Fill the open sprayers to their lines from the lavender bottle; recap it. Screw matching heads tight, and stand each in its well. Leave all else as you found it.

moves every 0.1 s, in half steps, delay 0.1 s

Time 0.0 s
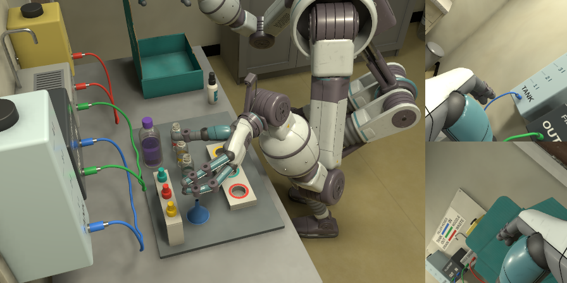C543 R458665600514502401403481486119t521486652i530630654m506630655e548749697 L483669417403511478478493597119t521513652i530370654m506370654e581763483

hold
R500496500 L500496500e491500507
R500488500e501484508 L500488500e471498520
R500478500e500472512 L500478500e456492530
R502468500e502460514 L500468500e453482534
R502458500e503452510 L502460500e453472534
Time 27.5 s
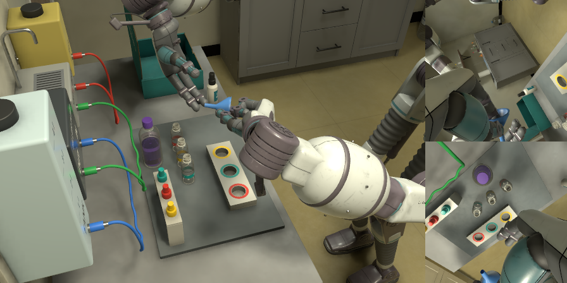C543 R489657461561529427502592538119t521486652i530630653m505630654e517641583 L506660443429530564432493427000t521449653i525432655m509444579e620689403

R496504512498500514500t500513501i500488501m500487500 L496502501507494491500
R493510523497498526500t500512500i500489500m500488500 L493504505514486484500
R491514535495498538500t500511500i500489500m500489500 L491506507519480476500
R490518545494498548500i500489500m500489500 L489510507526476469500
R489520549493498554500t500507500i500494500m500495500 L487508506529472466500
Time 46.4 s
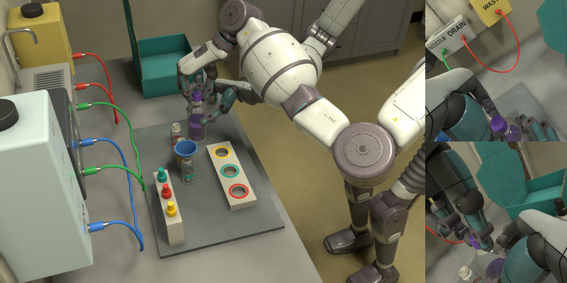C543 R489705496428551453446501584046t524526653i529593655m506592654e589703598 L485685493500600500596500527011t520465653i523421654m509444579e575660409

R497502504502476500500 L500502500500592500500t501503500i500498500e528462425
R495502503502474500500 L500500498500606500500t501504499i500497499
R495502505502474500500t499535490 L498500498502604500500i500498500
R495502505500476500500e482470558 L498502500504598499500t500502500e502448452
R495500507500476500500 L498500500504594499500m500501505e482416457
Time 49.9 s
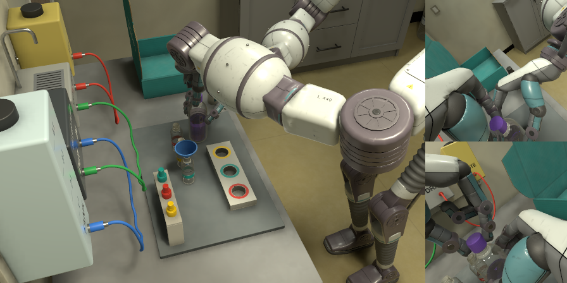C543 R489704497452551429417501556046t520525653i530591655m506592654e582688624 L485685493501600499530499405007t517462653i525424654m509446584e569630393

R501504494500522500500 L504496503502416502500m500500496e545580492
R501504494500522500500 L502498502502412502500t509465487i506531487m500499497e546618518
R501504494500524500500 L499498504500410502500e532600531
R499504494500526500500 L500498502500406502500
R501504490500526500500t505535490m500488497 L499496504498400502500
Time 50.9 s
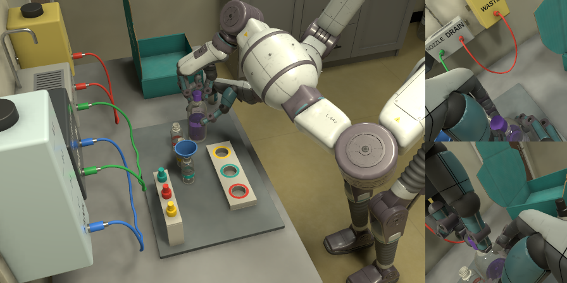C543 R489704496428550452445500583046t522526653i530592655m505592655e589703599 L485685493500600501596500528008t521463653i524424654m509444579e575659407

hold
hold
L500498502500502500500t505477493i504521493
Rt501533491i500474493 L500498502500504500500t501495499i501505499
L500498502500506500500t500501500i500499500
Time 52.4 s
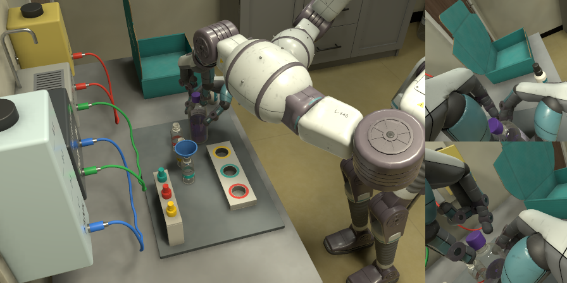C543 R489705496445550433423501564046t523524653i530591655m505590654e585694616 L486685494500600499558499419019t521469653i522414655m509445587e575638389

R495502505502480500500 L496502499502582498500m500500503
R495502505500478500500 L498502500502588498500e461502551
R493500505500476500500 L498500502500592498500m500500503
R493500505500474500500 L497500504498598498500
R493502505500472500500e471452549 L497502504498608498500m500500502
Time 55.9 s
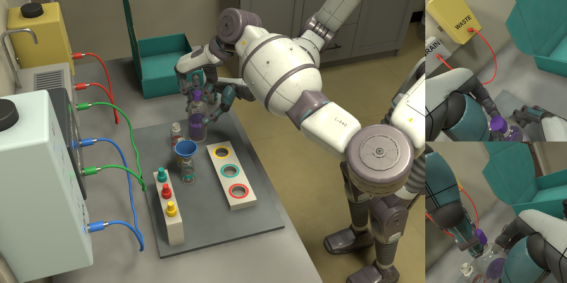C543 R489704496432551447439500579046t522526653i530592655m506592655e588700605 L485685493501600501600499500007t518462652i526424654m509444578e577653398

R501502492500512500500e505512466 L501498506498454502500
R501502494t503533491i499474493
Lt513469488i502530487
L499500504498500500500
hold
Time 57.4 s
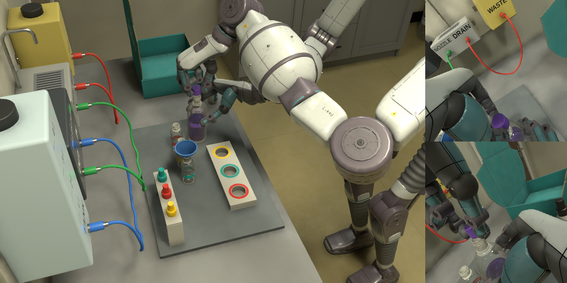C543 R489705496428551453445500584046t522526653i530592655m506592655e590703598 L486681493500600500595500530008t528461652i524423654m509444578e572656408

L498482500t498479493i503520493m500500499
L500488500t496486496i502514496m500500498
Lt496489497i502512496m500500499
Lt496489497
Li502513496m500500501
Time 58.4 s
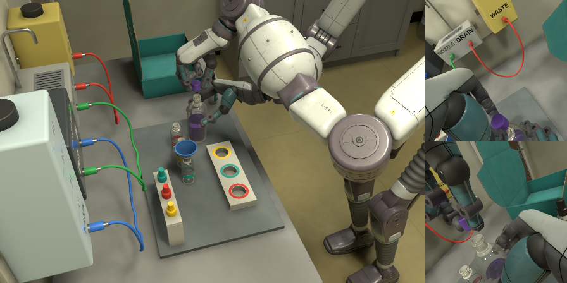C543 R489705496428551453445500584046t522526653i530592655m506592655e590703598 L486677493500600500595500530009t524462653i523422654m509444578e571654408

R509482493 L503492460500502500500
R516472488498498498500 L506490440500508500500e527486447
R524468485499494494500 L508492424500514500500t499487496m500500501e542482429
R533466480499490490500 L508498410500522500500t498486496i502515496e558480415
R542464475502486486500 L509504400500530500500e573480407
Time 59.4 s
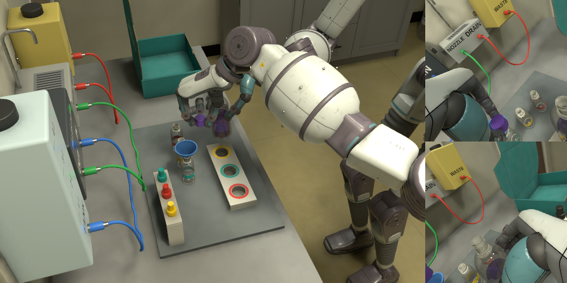C543 R505691486449562441431512572046t520525653i530591654m505592655e587703595 L490677453500600499600500491008t521462652i524423654m509444578e596645375

R511500479501476478500 L508518394500540500500t505469488i506531487
R502504482501476478500 L507530404502534500500
R498508482501476478500 L507548420502526500500t505467488i506531487
R498510482501476478500 L506570440502516498500
R498510482501476478500e467486502 L503588460
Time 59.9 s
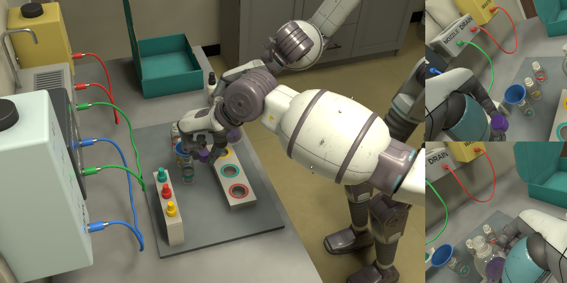C543 R509692480475570433421525557046t520525653i530591654m506592655e581701595 L492685430499600500593501463007t520461652i524424654m509444578e613639363

R498508482501478478500t505534491e466486499 L502596474500502500500
R496508481499478478500e466486497 L500598486
R499510480499476478500 L499590492t505475491i504526490m500500499
R499510480501476478500 L501584496t505480494i504521493
R498508482501478480500 L502570498t504485496i502516495
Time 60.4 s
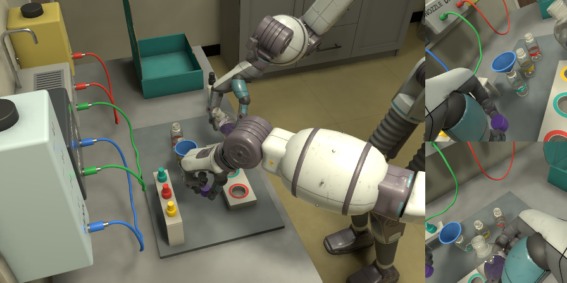C543 R510695475502572431418541540046t521525653i530591654m506592655e574698594 L492708424500600500592500461007t520461652i524423654m509444578e618646364

R498508484500480482500 L502556500t503487497i502514496
R500508488500486486500 L500542500
R499504492499490490500 L500526502m500500501
R501502496 L500514500
R500500498500498498500 L502510500
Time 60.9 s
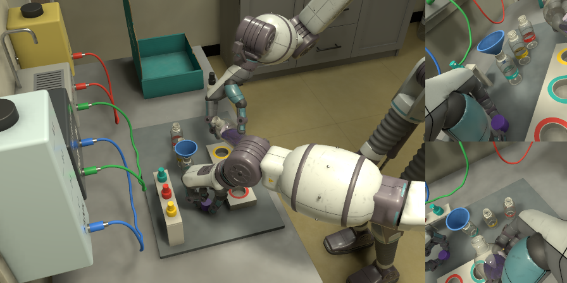C543 R510697471521571433419551529046t521525653i530591654m506592655e569696591 L492719424500600500592500461009t521463653i524423654m509444578e619652367

Lt504481494i503517494
R498500500 Lt504478493i504521493
Lt505475491i504524491
Lt505472490i505527489
Lt505468488i505530487
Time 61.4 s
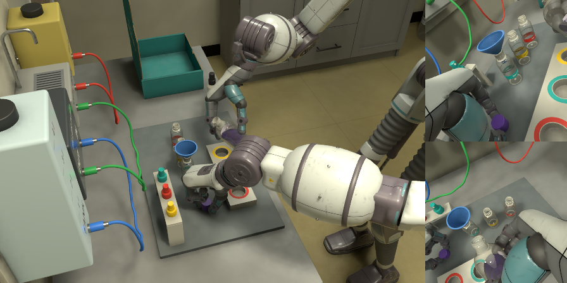C543 R511697471521571433419551529046t521525653i530591654m506592655e568695591 L492719424500600500592500461008t521462653i524424654m509444578e619652367

Lt505467487i505532486
Lt505468488
Lt503484496i500516495
Lt502501500i499500500
Lt502501500i499499500
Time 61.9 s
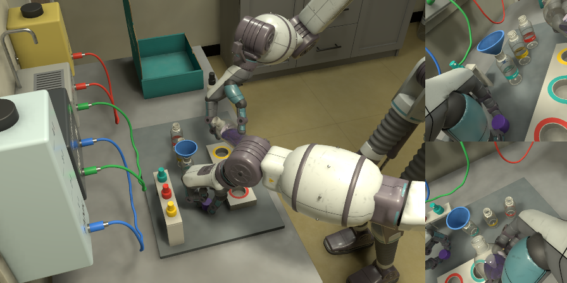C543 R510697471521571433419551529046t521525653i530591654m506592655e568695591 L492719424499600500592501461007t519461652i528424654m509444578e619652367

Lt503501500i499499500
Rt505535490 L500506498t503501500i499498500e498494498
L500498498t503502500i499498500
L500480498t503506500i498493500m500500501
L500458498t502507500i497491500m500501506
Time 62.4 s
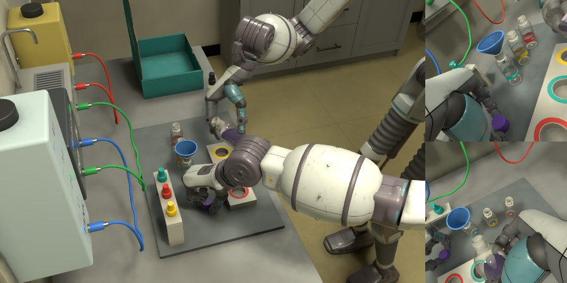C543 R510697471521571433419551529046t522525653i530591654m506591655e568695591 L493719424500600500592500461012t521465652i527421654m509444578e618651367

L500432500t501506501i497493500m500502509
L502418500t500502501m500502509
R500500500500500498500 L502414502502504502500m499500507
R499500496503500496500 L502416502503510506500i499500500m499500505
R495500491505500491500 L503430506506518515500m500500504
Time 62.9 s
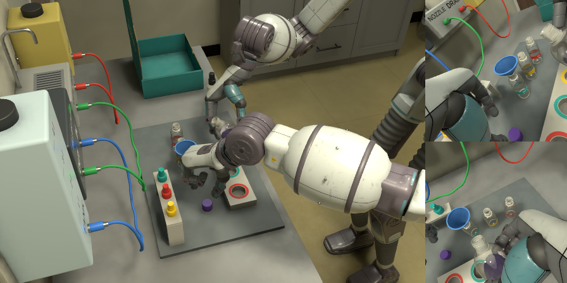C543 R510697471521571433419552529046t522525653i530591654m506591655e568695591 L493701424498600500591502460021t522470653i523413654m509446590e619646364

R492500485506500485500 L507446509509526521500
R489500480509500477500 L509460509513530526500
R487500476510500473500 L507468511514530530500e539492483
R485498476512500473500 L508480513516522530500
R485500476512500473500e452474455 L508492517518510531500
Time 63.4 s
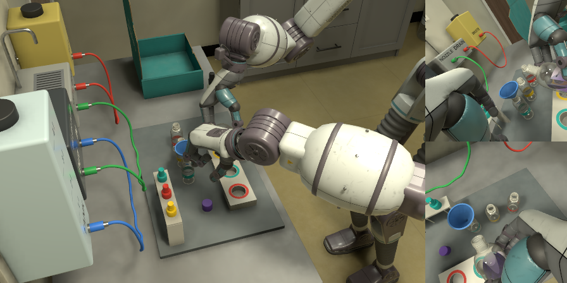C543 R508697467534571438429562532046t522525653i530591654m506591655e562694581 L493688427478597511577524441020t522470653i523413654m509446593e626642359

R485498478512500473500e439460472 L509502519520494529500
R484496482509500475500e436452483 L509512523521478527500
R484494488509500477500e441456488 L511520526521472525500
R485494494509500481500e449460491 L511520526521472523500
R484494496508500483500e457462492 L511520526519472523500e562600551
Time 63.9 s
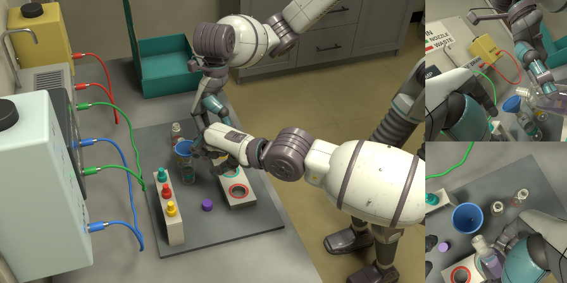C543 R505697462549567444444573539046t522525653i530591654m506591655e548685574 L494689433455587521574550456020t522470653i523413654m509446593e638649360

R485494494506500483500e463464491 L509516523517472521500e561614571
R485492494506500483500e467466488 L507516521515474520500e563622587
R488496496506500487500e473474492 L506516515514478516500e553608586
R492496497503500492500e478478499 L505514509509484511500e539580570
R496498499e487486504 L501506504505490507500e522546543
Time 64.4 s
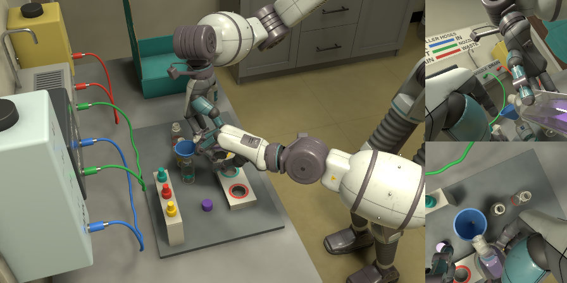C543 R502695461557563448454578543046t522525653i530591654m506591655e539676571 L495692438438575521572566479020t522470653i523413654m509446593e652674376

R498498500500498498500
hold
hold
R498494502505498491500e482480498
R498488502509498481500e467462493
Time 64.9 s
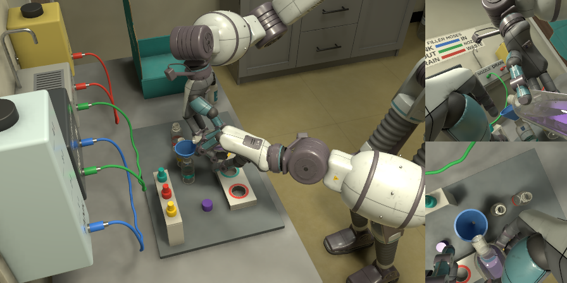C543 R502695461559562448454578543046t522525653i530591654m506591655e537674571 L495693439436574520571568482020t522470653i523413654m509446593e654680381

R494486501509498477500t503538489i499474493m501485496e463456491 L500500500
R496492501509498479500e471466490
R498494502506500485500e479474491
R498492500506500489500e482476496
R498494500503500490500e484478498
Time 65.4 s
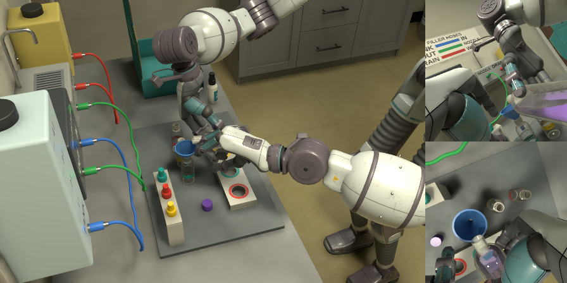C543 R502693461569555453467581548046t522525653i530591654m506591655e530666569 L495693438435574520571568482020t522470653i523413654m509446593e655680382

R498496500503500492500e484480500
R498498500503500494500e487482504
Re487482504
R500496500500500498500
hold
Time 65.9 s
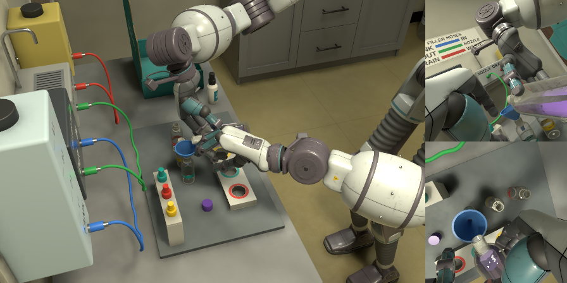C543 R502692461572553455471582550046t522525653i530591654m506591655e526661569 L495693439435574520571568482020t522470653i523413654m509446593e655680381

hold
hold
hold
Re495490503
Re491484507
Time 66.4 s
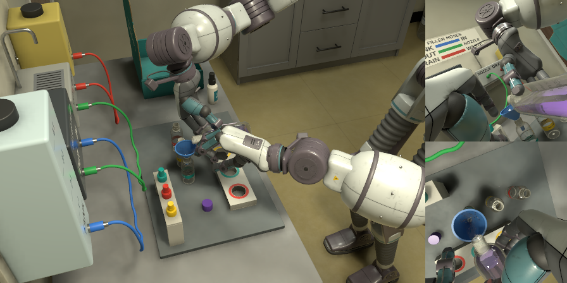C543 R502692461572553455471582550046t522525653i530591654m506591655e526661569 L495693439436574520571568482020t522470653i523413654m509446593e655680381

R498498502e487480508
R498500502500500498500e487482508
Re489482509
Re489482507
hold
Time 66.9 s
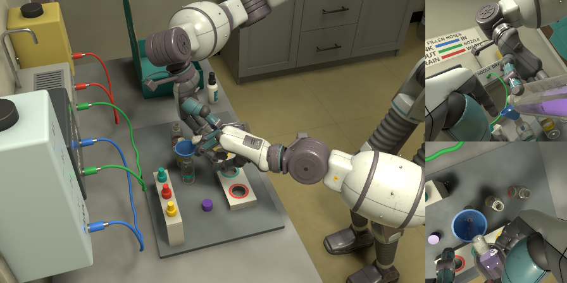C543 R502692461572552455472582550046t522525653i530591654m506591655e524657571 L495693439435574520571568482020t522470653i523413654m509446593e655680382

hold
hold
hold
Re495490503
hold
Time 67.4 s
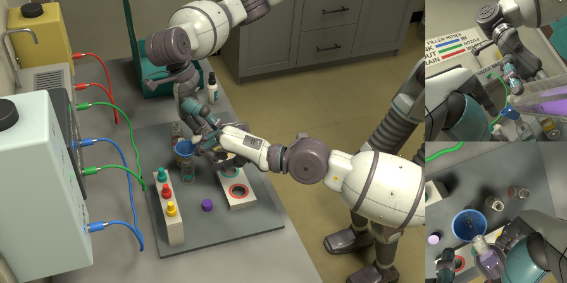C543 R502692461572552455472582550046t522525653i530591654m506591655e523655572 L495693439436574520571568482020t522470653i523413654m509446593e655680381

Re489480507
R500498502500500498500e487480508
Re487476508
hold
Re494488503
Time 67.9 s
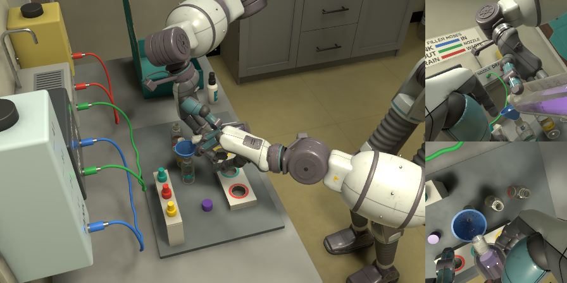C543 R502691461573552455473582550046t522525653i530591654m506591655e521651574 L495693439436574520571568482020t522470653i523413654m509446593e655680382

hold
hold
hold
hold
R500500500e496492499
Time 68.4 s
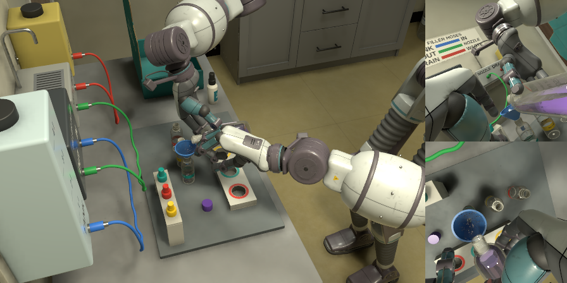C543 R502691461573552455473582550046t522525653i530591654m506591655e520650574 L495693439435574520571568482020t522470653i523413654m509446593e654680381

Re492484503
R498498500500500498500e489478505
Re492482503
hold
hold
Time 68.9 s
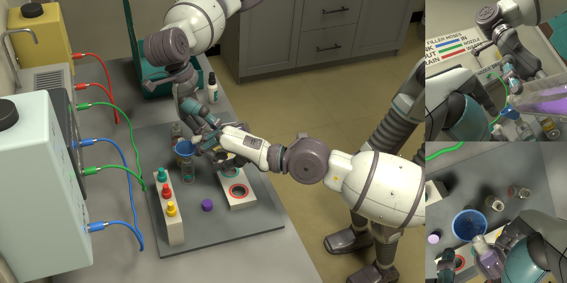C543 R502691461573551455473582550046t522525653i530591654m506591655e518646575 L495693439435574520571568482020t522470653i523413654m509446593e655680382

hold
hold
hold
hold
R500498500502500498500
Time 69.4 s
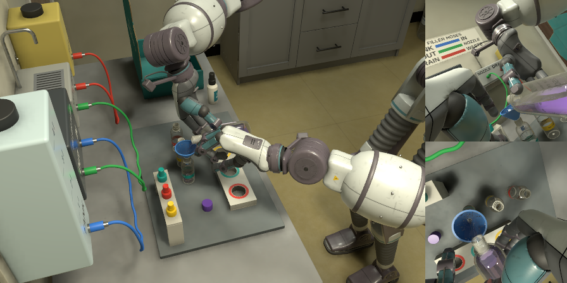C543 R502691461573551455473582550046t522525653i530591654m506591655e518646575 L495693439436574520571568482020t522470653i523413654m509446593e655680382

hold
hold
hold
hold
hold
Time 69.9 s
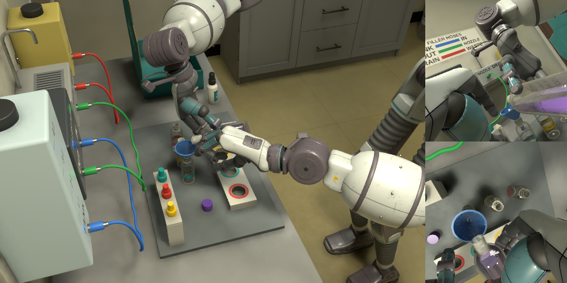C543 R502691461574551455474582551046t522525653i530591654m506591655e518646574 L495693439436574520571568482020t522470653i523413654m509446593e655680382

hold
R500498500500500498500
hold
hold
hold
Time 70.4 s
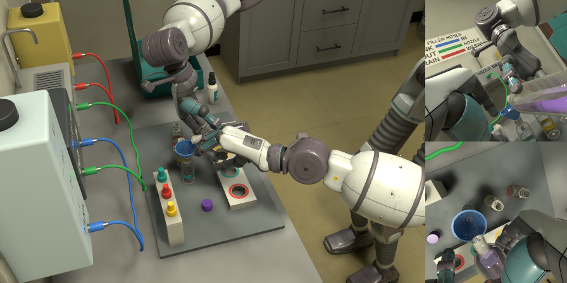C543 R502691461574551455474582551046t522525653i530591654m506591655e518646574 L495693439436574520571568482020t522470653i523413654m509446593e655680382

hold
hold
R500498500500500498500
hold
Re496490501
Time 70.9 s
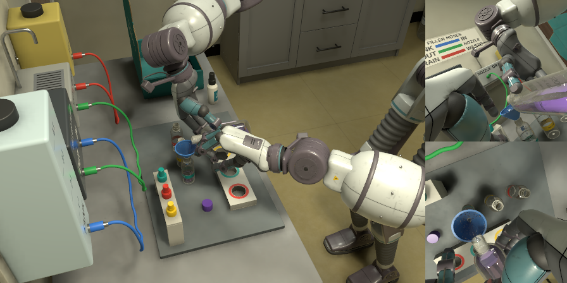C543 R502691461574550456475582551046t522525653i530591654m506591655e518646574 L495693439436574520571568482020t522470653i523413654m509446593e655680382

Re491482505
hold
Re491482505
hold
hold
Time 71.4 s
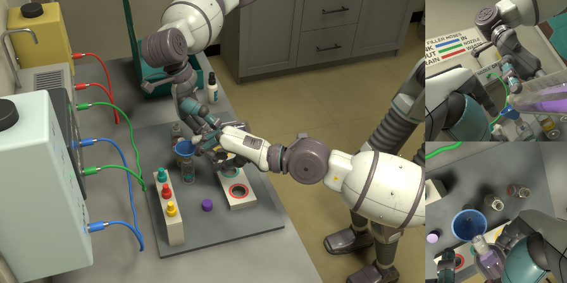C543 R502691461574550456475582551046t522525653i530591654m506591655e517643575 L495693439436574520571568482020t522470653i523413654m509446593e655680382

hold
R500498500500500498500
hold
hold
hold
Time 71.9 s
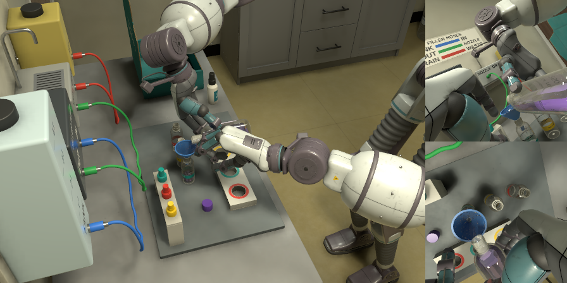C543 R502691461575549456476583551046t522525653i530591654m506591655e516642575 L495693439436574520571568482020t522470653i523413654m509446593e655680381

hold
hold
hold
R500498500502500498500
hold
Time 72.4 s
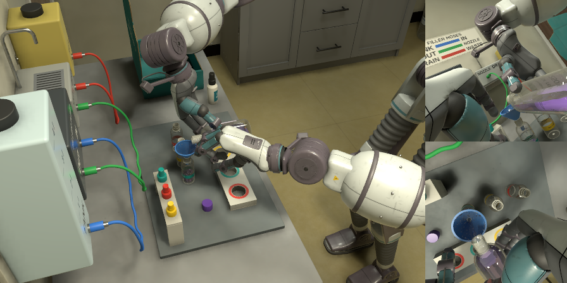C543 R502691461575549456476582551046t522525653i530591654m506591655e516642575 L495693439436574520571568482020t522470653i523413654m509446593e655680381

hold
R500500502
hold
R498500502500500498500
hold
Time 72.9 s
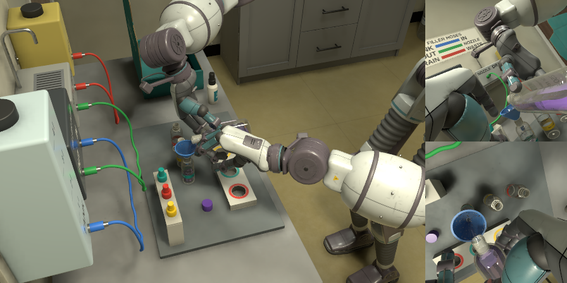C543 R502690461575549456476582552046t522525653i530591654m506591655e516642574 L495693439436574520571568482020t522470653i523413654m509446593e655680381

R500498500
hold
hold
R500500500
hold
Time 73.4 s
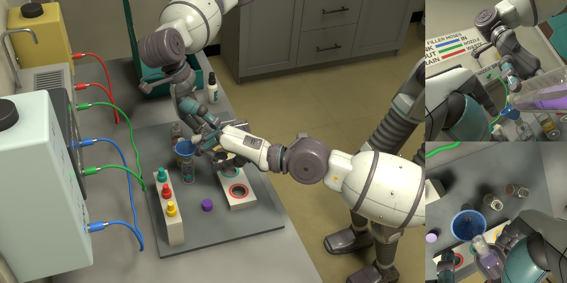C543 R502690461575549456477582552046t522525653i530591654m506591655e516642574 L495693439435574520571568482020t522470653i523413654m509446593e655680381

hold
hold
hold
R500498500
hold
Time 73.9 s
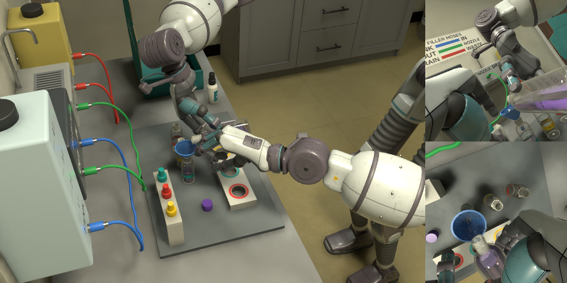C543 R502690461575549456477582552046t522525653i530591654m506591655e516642574 L495693439436574520571568482020t522470653i523413654m509446593e655680381

hold
hold
hold
hold
hold
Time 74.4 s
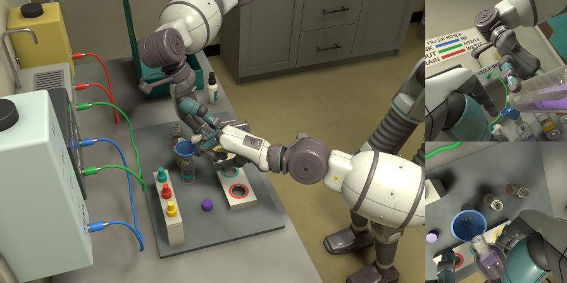C543 R502690461575549456477582552046t522525653i530591654m506591655e516642574 L495693439436574520571568482020t522470653i523413654m509446593e655680381

R500498500500500498500
hold
hold
R500500500
hold
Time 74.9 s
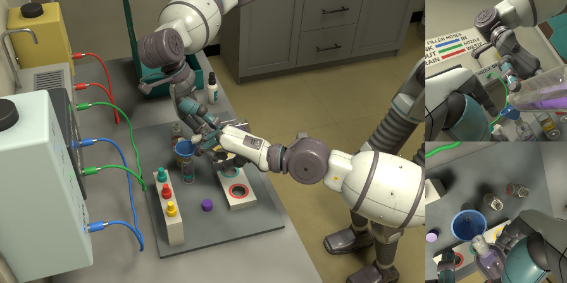C543 R502690461576548456478582552046t522525653i530591654m506591655e516642574 L495693439436574520571568482020t522470653i523413654m509446593e655680381

hold
hold
hold
hold
R500500500500500502500
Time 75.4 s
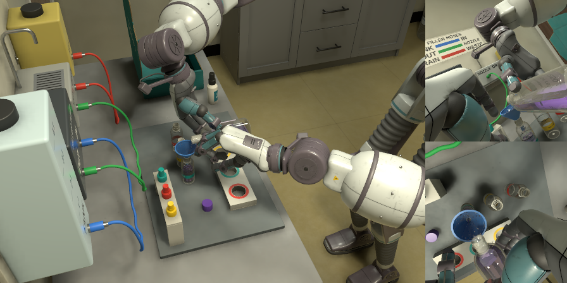C543 R502690461576548456478582552046t522525653i530591654m506591655e516642574 L495693439436574520571568482020t522470653i523413654m509446593e655680381

R502504500496500512500
R504510503491500521500
R504512503489500525500
R504508503491500523500
R502506502494500517500
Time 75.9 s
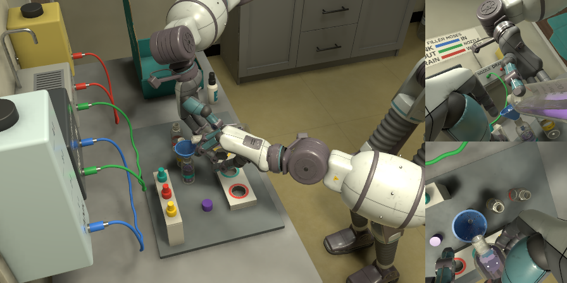C543 R502692461569556453466581547046t522525653i530591654m506591655e517643579 L495693439436574520571568482020t522470653i523413654m509446593e655680381

R502504500494500511500
hold
hold
hold
hold
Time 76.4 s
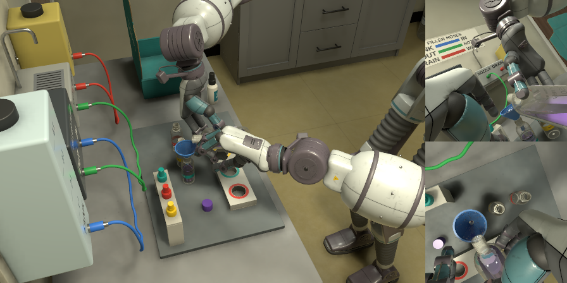C543 R502693461565559452460580545046t522525653i530591654m506591655e518643583 L495693439435574520571568482020t522470653i523413654m509446593e655680381

hold
hold
hold
hold
hold
